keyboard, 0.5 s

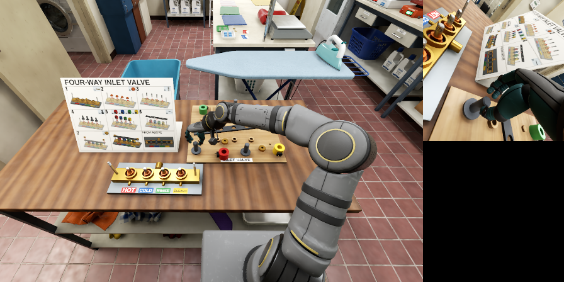R -64 545 466, -6 100 3, -91 -7 41, 26, tips 12 21 104, 20 59 105, 5 59 105. Base. Camera 1480, 0 76 65, 100 0 0

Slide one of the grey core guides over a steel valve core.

> f5 x14 thumb 1 2 -1 index -1 -1 0 middle 0 -2 0
